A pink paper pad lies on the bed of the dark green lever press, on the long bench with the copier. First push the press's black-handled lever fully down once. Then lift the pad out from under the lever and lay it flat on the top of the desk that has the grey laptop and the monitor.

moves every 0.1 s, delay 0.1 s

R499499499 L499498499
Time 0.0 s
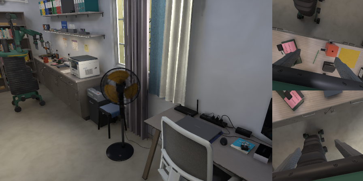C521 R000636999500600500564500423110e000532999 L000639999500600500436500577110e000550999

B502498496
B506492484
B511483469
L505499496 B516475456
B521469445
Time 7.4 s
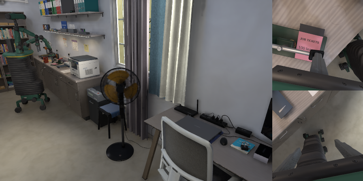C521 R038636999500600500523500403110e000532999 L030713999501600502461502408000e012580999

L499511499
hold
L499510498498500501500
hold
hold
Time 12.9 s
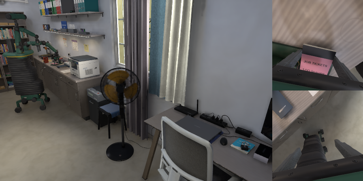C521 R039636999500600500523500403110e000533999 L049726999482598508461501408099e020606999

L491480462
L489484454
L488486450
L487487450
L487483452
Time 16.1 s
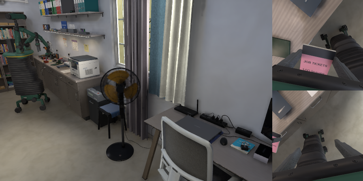C521 R039636999500600499522499402110e000533999 L037693999481598508460500408099e009562999

B510474484
B513468480
B515462477
B517457474
B519453471
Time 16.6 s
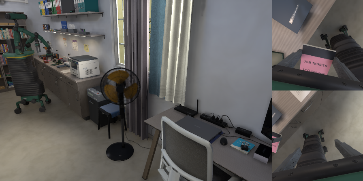C521 R049636999500600500515500401110e000533999 L052693999482598510453500412099e020562999

B520449468
B521445466
B522441464
B523438462
B524436461
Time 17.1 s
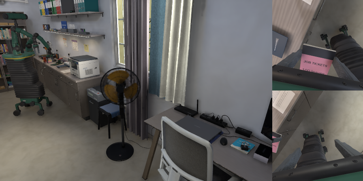C521 R061636999500600500502500400110e000533999 L074693999483598512442500418099e039562999

B525435460
B526434459
B526433459
B525433459
B525434459
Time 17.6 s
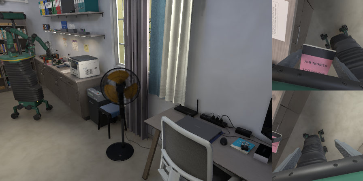C521 R069636990500600500487500401110e000532988 L093693999485598515430500428099e057562999

B524435460
B523437462
B523440463
B522443465
B520447467
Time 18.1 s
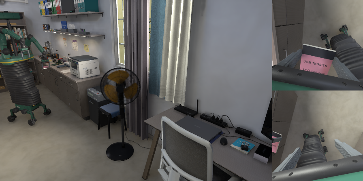C521 R068636941500600500472500404110e000532949 L103693999488598517420501439099e066562999

B519451470
B518456473
B516461476
B513466479
B511472482
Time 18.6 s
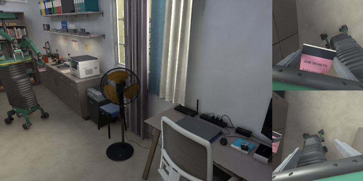C521 R063636906500600500462500408110e000532920 L106693972490598518414501448099e068562970

B509478486
B507484490
B504490494
hold
B502499499
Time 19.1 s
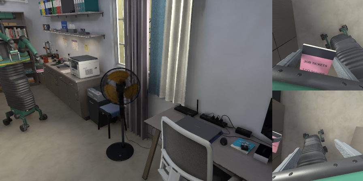C521 R060636893500600500458500409110e000533908 L106693957490598519412501452099e068562955

B504498500
B507497500
B511496500
B515494500
B517492499
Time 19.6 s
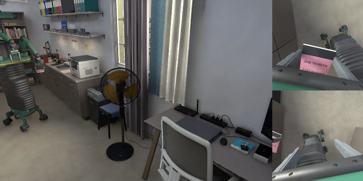C521 R063636891500600500458500409110e000533906 L109693955490598518412500452099e070562952

B520492499
B523491499
B527490499
B530488499
B532487499
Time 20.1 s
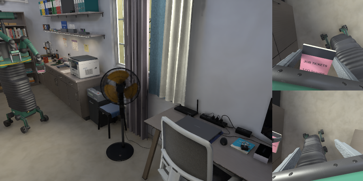C521 R072636881500600500458500409110e003533896 L118693944491598518412500452099e079562942

B535486499
B538485499
B540484499
B543483498
B546482498
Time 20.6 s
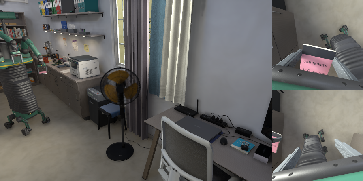C521 R087636864500600500457500410110e017533881 L133693928491598518412500453099e094562926

B548480499
B550479498
B552479498
B554479498
B556477498
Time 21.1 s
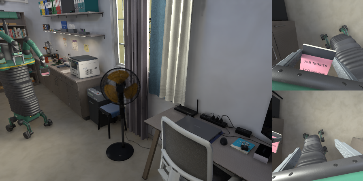C521 R107636842500600500457500410110e036533859 L153693905491598518412500453099e113562904

B558476498
B560476498
B562476498
B563475498
B564474498
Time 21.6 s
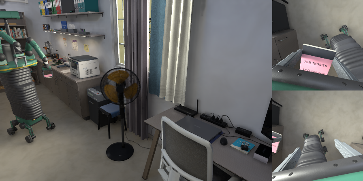C521 R130636815500600500456500410110e060533834 L177693878491598518411500454099e137562878

B566473497
B567473497
B567473498
B568472498
B569472498
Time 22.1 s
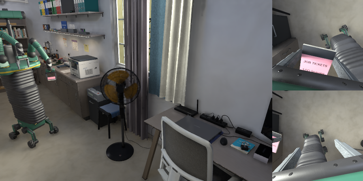C521 R156636785500600500455500411110e085533804 L204693847491598519411500455099e163562848

B569472497
B570472497
B570472498
B570472498
B570472497
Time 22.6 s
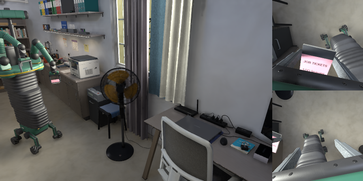C521 R183636753500600500454500411110e112533773 L231693815491598519410500456099e190562816

B569472497
B569472498
B569472498
B568472497
B567473497
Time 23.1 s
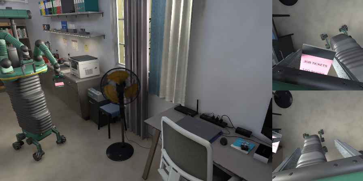C521 R209636721500600500453500411110e139533742 L258693782491598519410500456099e217562784

B566473498
B565474498
B563474498
B562475498
B561476498
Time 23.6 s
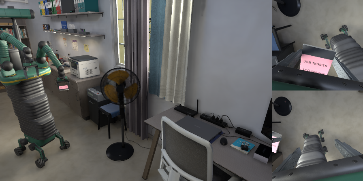C521 R234636690500600500453500412110e163533712 L283693751491598519410500457099e242562753

B559476498
B557477498
B556478498
B554478498
B551479498
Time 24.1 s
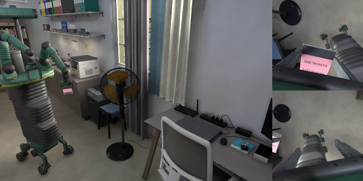C521 R255636663500600500452500412110e185533685 L305693724492598519409500458099e265562726

B549480498
B547481498
B544482498
B542483499
B540484499
